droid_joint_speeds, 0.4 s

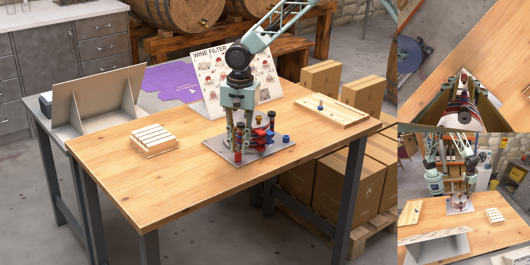R joints -35 35 101 0 44 90, 659 440 59, 0 0 -100, 82 57 0, 28. Torso joints 40. Camera -432 1356 899, 72 -49 -48, -57 -82 -2

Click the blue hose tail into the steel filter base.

[0.00, -0.06, -0.02, 0.00, 0.07, 0.00, 0.84, 0.000]
